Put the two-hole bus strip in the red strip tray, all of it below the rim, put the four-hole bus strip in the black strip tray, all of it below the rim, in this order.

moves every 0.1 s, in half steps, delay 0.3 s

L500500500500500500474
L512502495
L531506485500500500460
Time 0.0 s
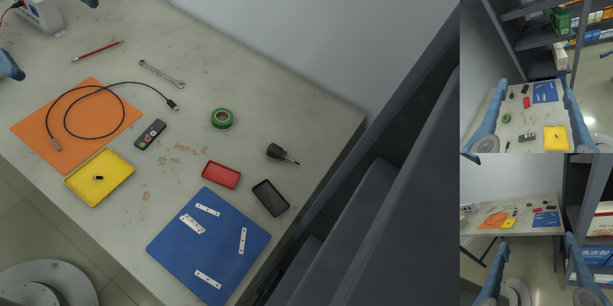C556 R443624227542538582589500454124e341612138 L449572340577545455438537431124e364593426

L557520471498500501460
L579538458498500501460
L589558453495500503460
L589574453493498504460
L583584458490498506460
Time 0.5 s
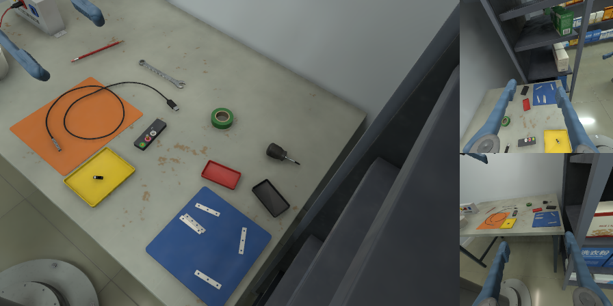C556 R443624227542538582589500454124e341612138 L456574337576546454437536431077e369594425

L578592460490498506482
L574598461490496508500
L569602464488496507500
L567604466488496507500
L564606469488498507500e506574446
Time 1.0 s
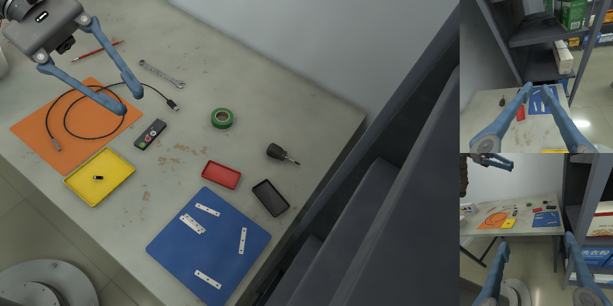C556 R443624227542538582589500454124e341612138 L474591328575546452436529429018e382606415

L561610470488498507500
L557612471488496507500
L554614475488496507500
L550616476488496507500
L549618478488498507500
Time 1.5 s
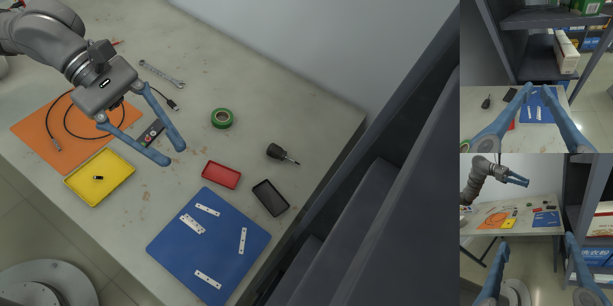C556 R443624227542538582589500454124e341612138 L488614320573546449436519426018e386621404

L547618479488498507500
L545618479490498508500
L542620480490496506500
L536616480492496506500
L531610485
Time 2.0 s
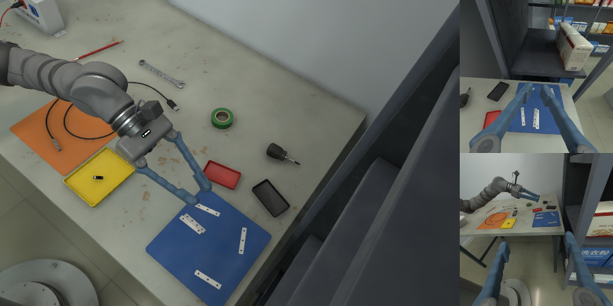C556 R443624227542538582589500454124e341612138 L499636316571545446436509424018e385633393

L523590490
L514570495
L507542498
L502520501
hold
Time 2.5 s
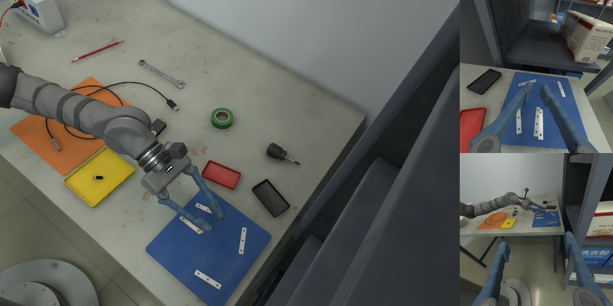C556 R443624227542538582589500454124e341612138 L507662311570545445437503422018e385640382

hold
hold
L500502500
L498514501
L495526503
L495536503
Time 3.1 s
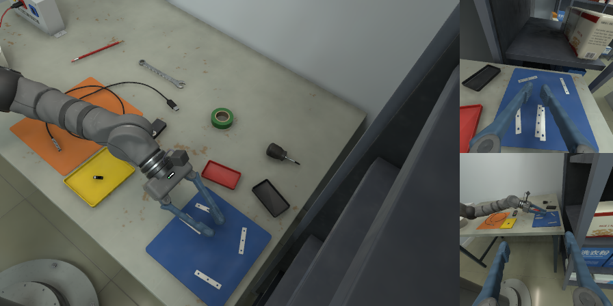C556 R443624227542538582589500454124e341612138 L507666311570545445437503422018e385642381

L496538501
L498534499
L500530500
L500526500
L500520500
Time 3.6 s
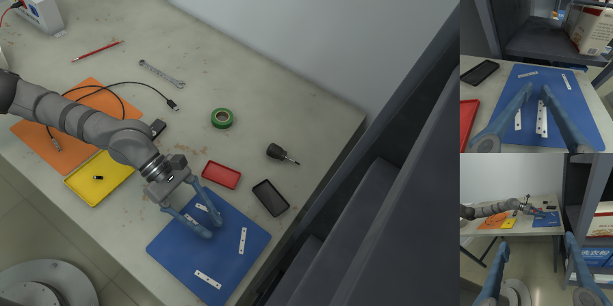C556 R443624227542538582589500454124e341612138 L506670312570545445437503422018e384643380

L498518501
L495514503
L493512504
L490512506
L488512507
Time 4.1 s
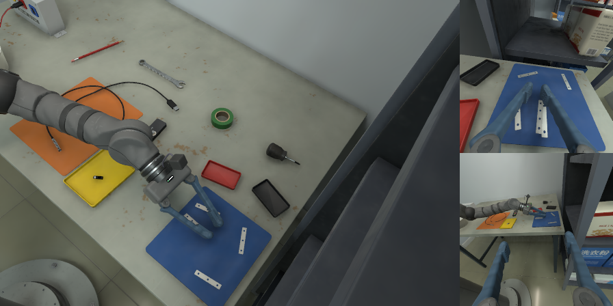C556 R443624227542538582589500454124e341612138 L506670312570544445437502422018e384643380

L487514509
L487514511
L487514511
L486514513
L487514511
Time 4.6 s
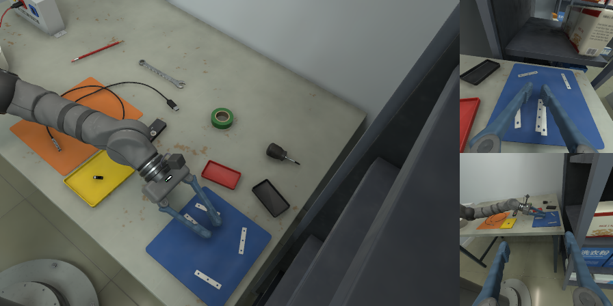C556 R443624227542538582589500454124e341612138 L506670312571544445438503422018e383643380

L487514511
L487516511
L485516511
L487514511
L487514509
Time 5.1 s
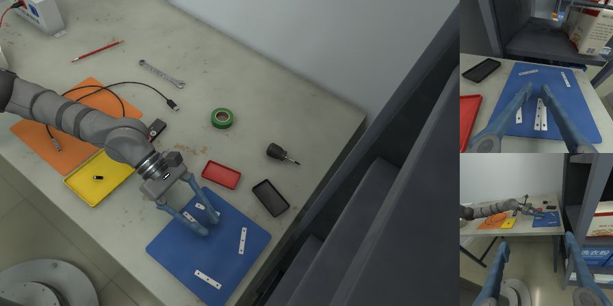C556 R443624227542538582589500454124e341612138 L504670313571544445438503422018e381643382

L487514509
L487514509
L487514509
L487514509
L487514509
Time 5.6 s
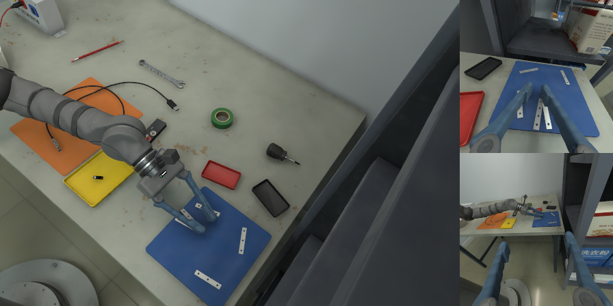C556 R443624227542538582589500454124e341612138 L503670314571544445438503422018e380643383

L487514509
L487514511
L487516511
L487514511
L487514509
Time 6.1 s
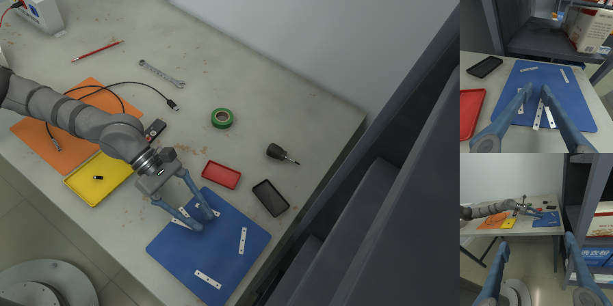C556 R443624227542538582589500454124e341612138 L501670315571544445438503422018e378643384

L487514509
L487514509
L487514511
L487514511
L487514511
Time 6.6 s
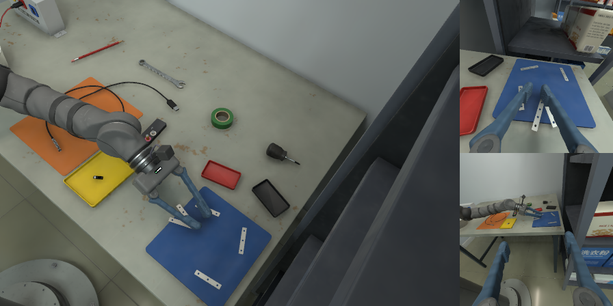C556 R443624227542538582589500454124e341612138 L500670317571544445438503422018e377643385

hold
hold
hold
hold
hold
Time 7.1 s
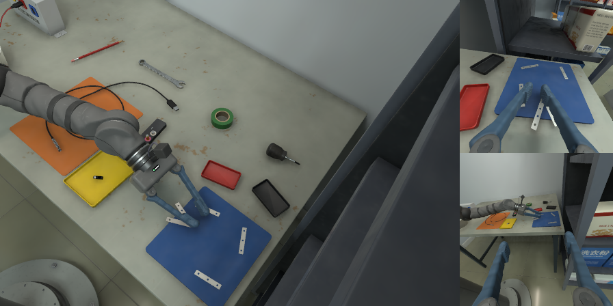C556 R443624227542538582589500454124e341612138 L499670318571544445438503422018e376643387

hold
hold
hold
hold
hold
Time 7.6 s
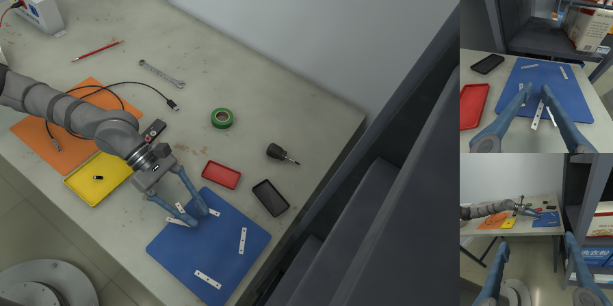C556 R443624227542538582589500454124e341612138 L499670318571544445438503422018e376643387

L493514502
L492514500
L490514499
L488514497
L486514496
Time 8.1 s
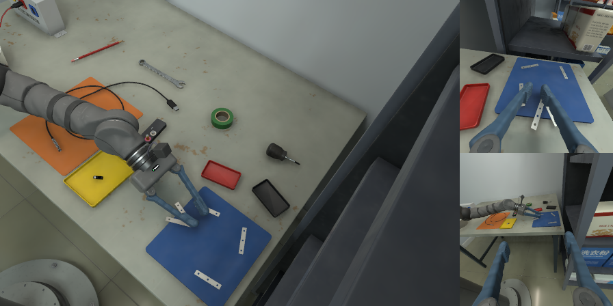C556 R443624227542538582589500454124e341612138 L498670318571544445438503422018e375643387

L485514496
L485516496
L485516496
hold
L486514496
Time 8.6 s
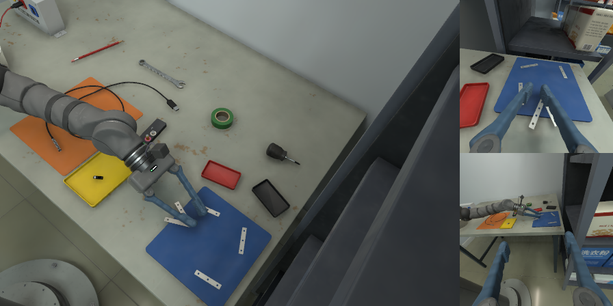C556 R443624227542538582589500454124e341612138 L497670318571544445438503422017e375643387

hold
hold
L490514497
hold
hold
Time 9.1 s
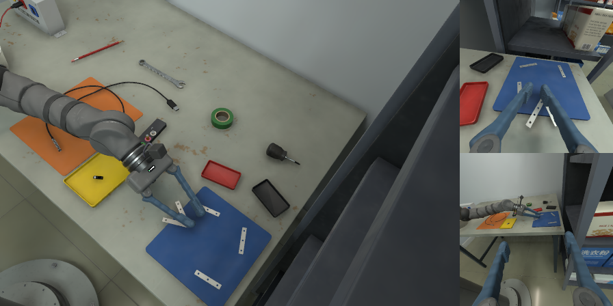C556 R443624227542538582589500454124e341612138 L497670317571544445438503422017e374643387

hold
hold
hold
hold
hold
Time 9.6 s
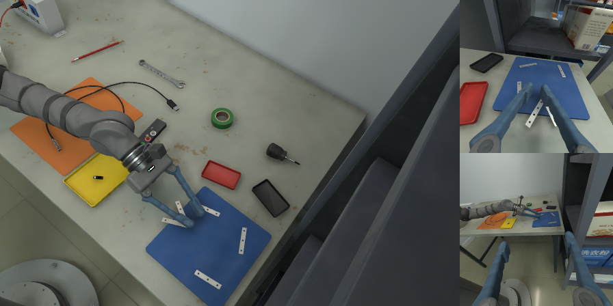C556 R443624227542538582589500454124e341612138 L496670317571544445438503422017e374643387

hold
L500500500499500502500
L502498501
L502492501501500502500
L498488499
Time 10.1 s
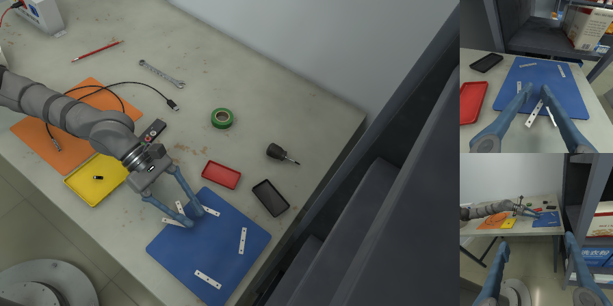C556 R443624227542538582589500454124e341612138 L496670317571544445438503422017e374643387

L482482499499496502500
L459482498498492501500
L435488497498484501500
L422492496498478501500
L432502499498480501500
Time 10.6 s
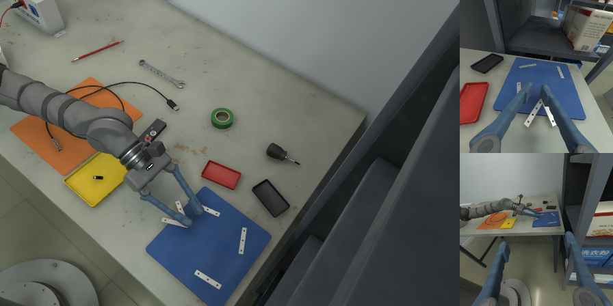C556 R443624227542538582589500454124e341612138 L496668317571545446438503421018e374643388

L452508500498486501500
L477508502
L490504499
hold
hold
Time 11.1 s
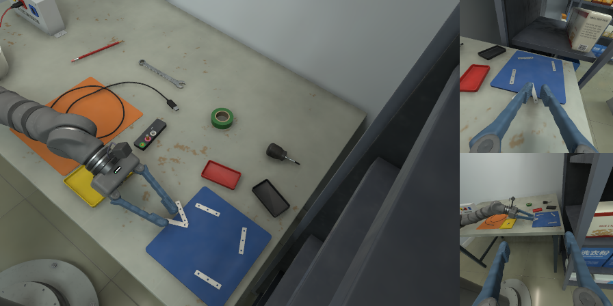C556 R443624227542538582589500454124e341612138 L481667317576545454449500414018e359650385

hold
L498504499
L496510499500498500500
L496514499
L496516499
L498514501
L498512501
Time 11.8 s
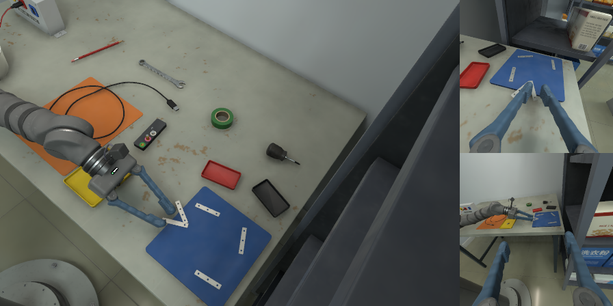C556 R443624227542538582589500454124e341612138 L480668317577546455449500414018e357650384

L500510500
L500510500
L500508500
hold
hold
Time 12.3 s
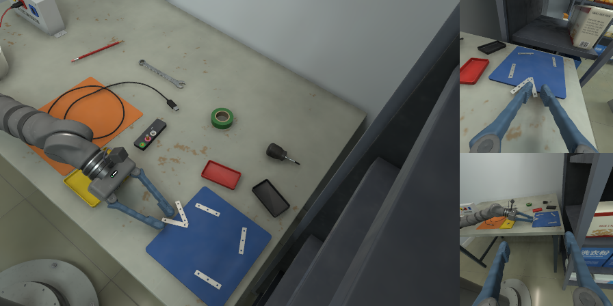C556 R443624227542538582589500454124e341612138 L480671317577545455450500413018e355651383

L500504500500500500491
hold
hold
hold
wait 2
L500504500502500501497
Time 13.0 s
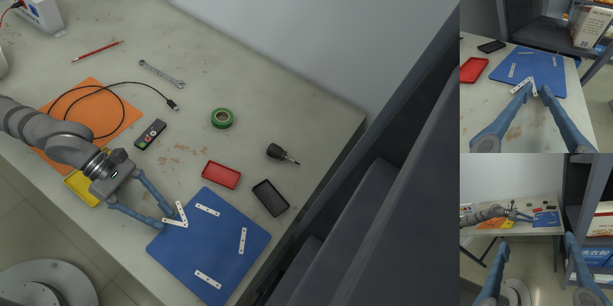C556 R443624227542538582589500454124e341612138 L480672317577545455450500413016e355651383

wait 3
L500502500
L500496500
L500488500
L500476500
L500466500
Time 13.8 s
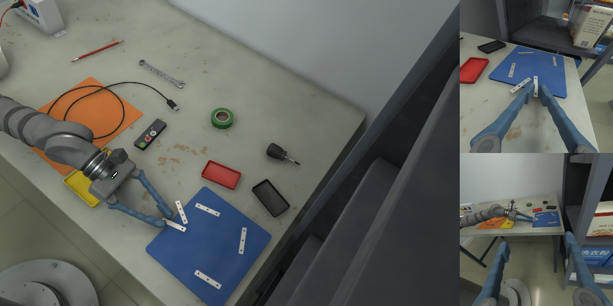C556 R443624227542538582589500454124e341612138 L480672317577545456450500413009e355651383

L500466500
L500468500
L500480500
hold
L500496500
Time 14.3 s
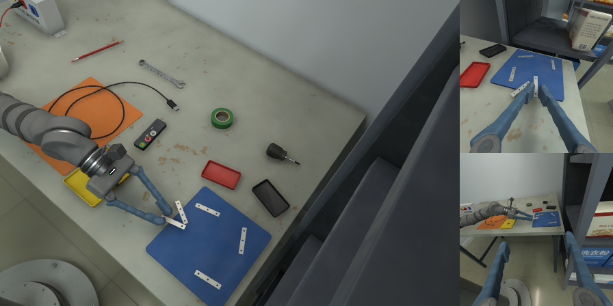C556 R443624227542538582589500454124e341612138 L480667317577545456450501413009e356651383

hold
hold
L511492513499500502500
L524484529501500504500
L544482553502500507500
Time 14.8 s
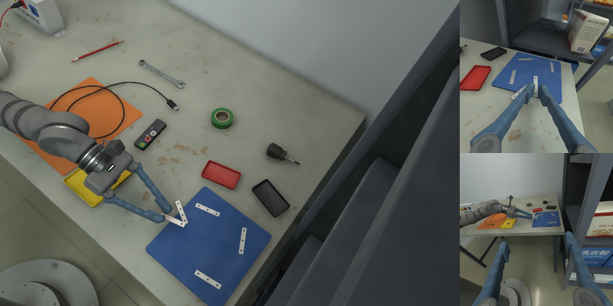C556 R443624227542538582589500454124e341612138 L480664317577545456450501413009e357650384

L557484568506498510500
L566490581509498513500
L569492584509498515500
L569498586508498517500
L569502586508498517500
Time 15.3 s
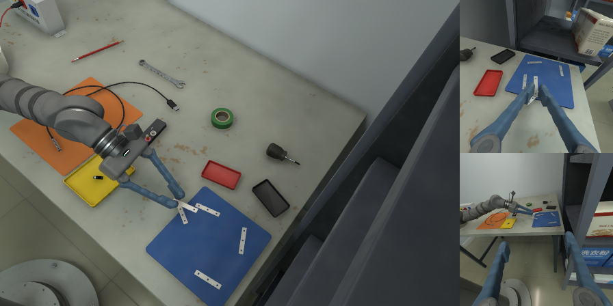C556 R443624227542538582589500454124e341612138 L487661326575550457450500413009e363646389

L564508581509498515500
L558512573507498512500
L542518554
L528518536
L514514518
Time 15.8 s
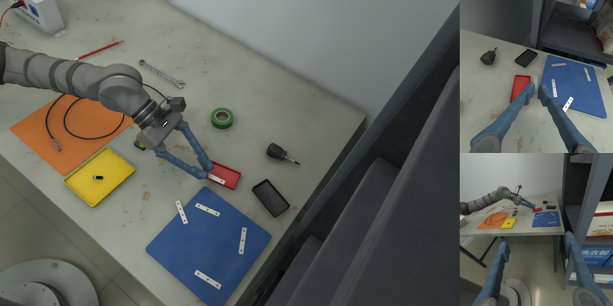C556 R443624227542538582589500454124e341612138 L502662344570560461451500413009e377635395

hold
L501502502502498501500
L500500500
hold
hold
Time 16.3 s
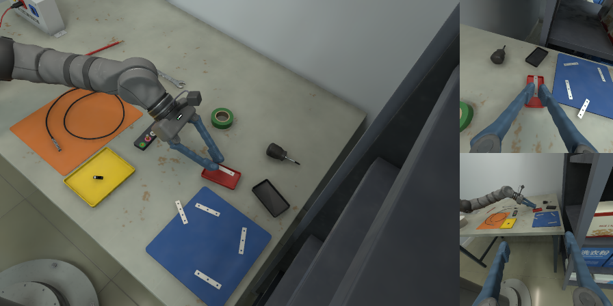C556 R443624227542538582589500454124e341612138 L507665350568563462452500412009e382632396

L501504498
L501508498
L500516500
L502520501
L500520500
L501520498
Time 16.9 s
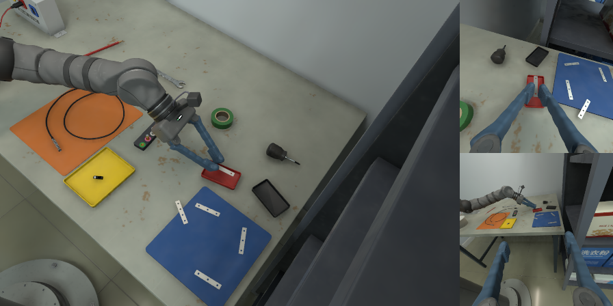C556 R443624227542538582589500454124e341612138 L507665350568563463452500412009e382633395

L500516500
L500512500
hold
L500504500
hold
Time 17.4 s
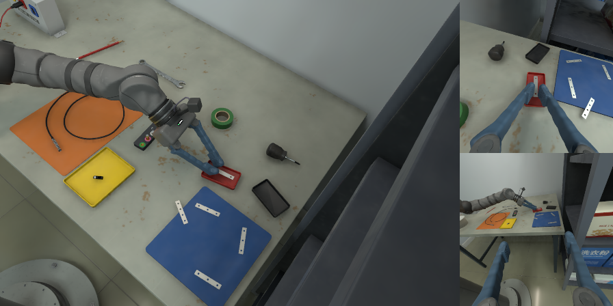C556 R443624227542538582589500454124e341612138 L507669350568563463452500412009e382634394

L500502500500500500505
hold
hold
hold
hold
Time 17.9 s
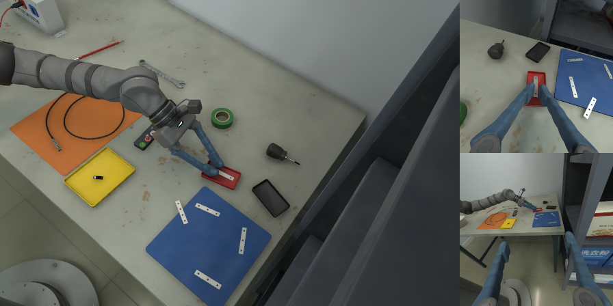C556 R443624227542538582589500454124e341612138 L507670350568563463452500412009e382634394

hold
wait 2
L494484492498504499500
L486470484499510498500
L469460467495524495500
L456466454491536494504
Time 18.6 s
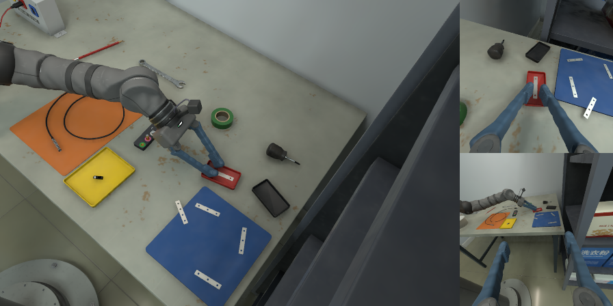C556 R443624227542538582589500454124e341612138 L507670350568563463452500412014e382634394

L447474443488548491500
L443484440488554491500
L444492438487556488500
L444498438487556488500e504504493
L447508443487552488500e508510486
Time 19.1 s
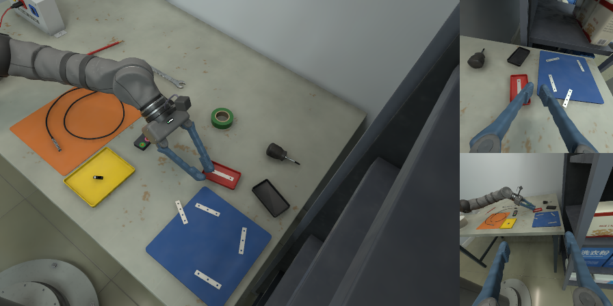C556 R443624227542538582589500454124e341612138 L499664341561558446434499425014e379632398

L451514448488544491500e511510482
L464522462491530494500e508510484
L477524476497518497500e504510486
L488518489e500506492
L493510494e501504496
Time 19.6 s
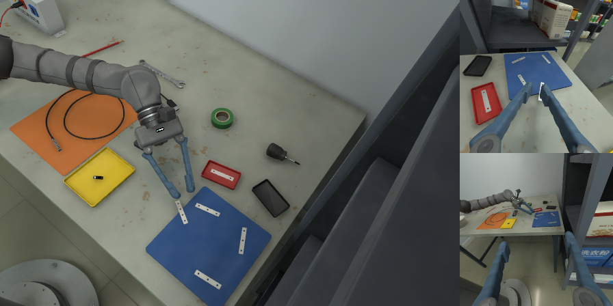C556 R443624227542538582589500454124e341612138 L488665329540548422411500455018e380632397

L499504498
hold
hold
L500502500500494500500
L499506502500486500500
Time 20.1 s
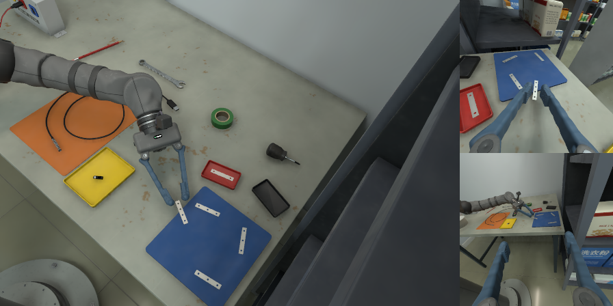C556 R443624227542538582589500454124e341612138 L486667327536547419409500459018e380634395

L499510502500478500500
L501514502500476500500
L501514502498480499500
L500514500
L500514500
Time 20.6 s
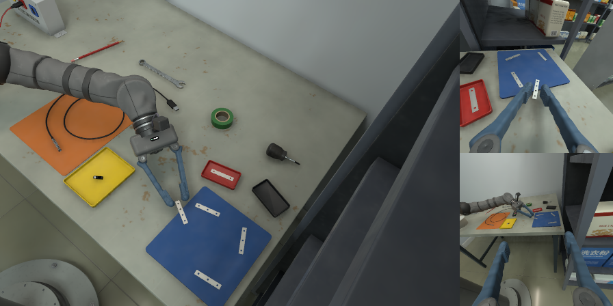C556 R443624227542538582589500454124e341612138 L486669327543547423412500452018e377635396

L500512500500498500500
L500510500
hold
hold
L500504500500500500491
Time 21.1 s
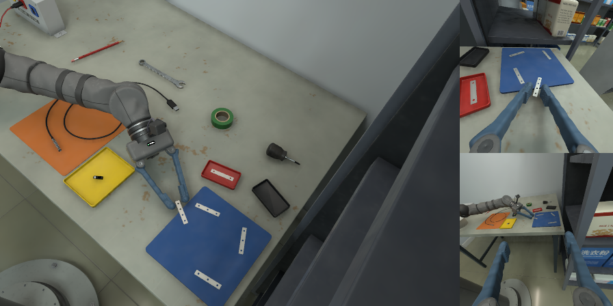C556 R443624227542538582589500454124e341612138 L486671327548547426416500446018e373638395

hold
hold
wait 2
L500502500502500501497
hold
hold
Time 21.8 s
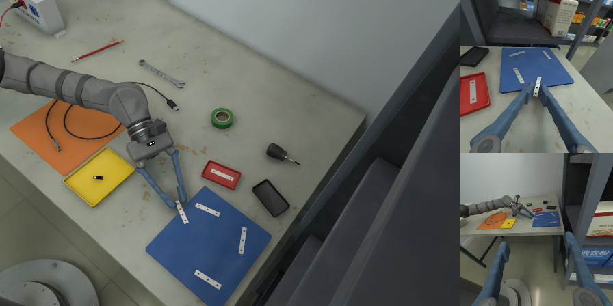C556 R443624227542538582589500454124e341612138 L486672327548546425416500446010e373638395

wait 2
L499498502
L499492502
L500482500
L501470498
L501464498
L500466500
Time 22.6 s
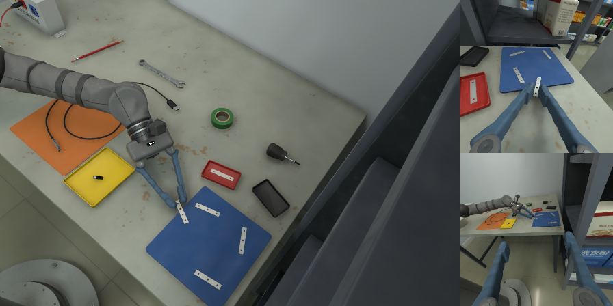C556 R443624227542538582589500454124e341612138 L486672327548547426416500446009e373638395

L499474502
L500484500
hold
hold
hold
